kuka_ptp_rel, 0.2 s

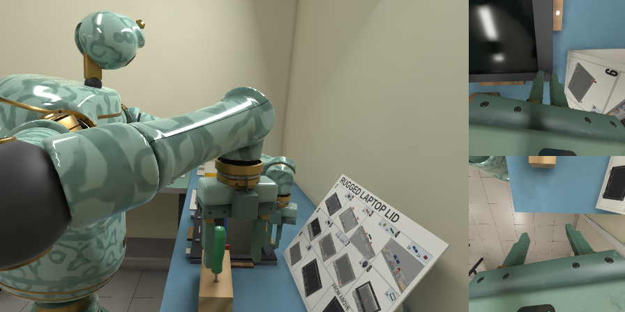R joints 130 82 -106 128 -121 122 -93, 360 -362 235, 1 0 -100, 99 13 1, 66. L joints 88 2 -90 59 -131 102 94, 561 -3 60, 0 1 -100, 93 -37 -1, 12. Torso joints 288. Base. Camera 258 -793 488, 21 96 -21, 98 -20 7

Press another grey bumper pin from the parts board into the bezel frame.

L: PTP_REL {A1 -0.13, A2 -0.17, A3 -0.05, A4 -0.34, A5 0.02, A6 -0.18, A7 -0.07}
L: GRIP(0.0)
